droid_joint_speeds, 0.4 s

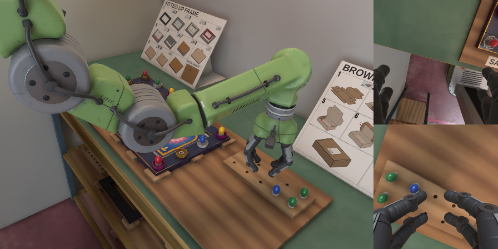R joints 22 10 28 69 128 137 -9, 511 -368 95, -1 1 -100, -43 90 1, 24, tips 19 -20 147, 18 20 146, -18 20 146, -18 -20 146. L joints 46 -29 78 63 60 -147 113, 337 458 168, 0 0 -100, 17 -99 0, 126, tips 18 74 147, 18 -74 147, -18 -74 147, -18 74 147. Torso joints 801. Base. Camera -29 -626 584, 59 59 -56, 73 -68 5

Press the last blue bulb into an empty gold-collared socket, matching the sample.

[0.11, 0.34, -0.28, -0.28, 0.25, -0.37, 0.14, 0.82, 0.000, 0.000, 0.000, 0.000, 0.000, 0.000, 0.000, 0.000, 0.000, 0.000, 0.000, 0.000, 0.00, 0.00, 0.00, 0.00, 0.00, 0.00, 0.00, 0.00, 0.000, 0.000, 0.000, 0.000, 0.000, 0.000, 0.000, 0.000, 0.000, 0.000, 0.000, 0.000, 0.000, 0.000, 0.000, 0.000]
